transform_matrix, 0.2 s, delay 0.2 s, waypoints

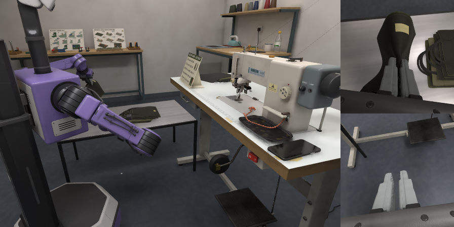R 391 -163 561, 68 -36 -64, -47 -88 0, 13. L 438 430 770, 43 40 -81, 69 -72 1, 8. Base. Camera -213 -988 1127, 66 65 -38, 70 -72 -1
right matrix: 0.570 -0.468 0.676 0.391 -0.299 -0.884 -0.359 -0.163 0.765 0.003 -0.644 0.561; gripper: 0.013
left matrix: 0.581 0.690 0.432 0.438 0.561 -0.724 0.402 0.430 0.590 0.009 -0.807 0.770; gripper: 0.008
base: 0.000 0.000 0.000

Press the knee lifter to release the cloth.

right matrix: 0.572 -0.463 0.677 0.391 -0.296 -0.886 -0.356 -0.163 0.765 0.003 -0.644 0.560
left matrix: 0.568 0.715 0.408 0.457 0.579 -0.699 0.420 0.519 0.585 -0.002 -0.811 0.687; gripper: 0.006
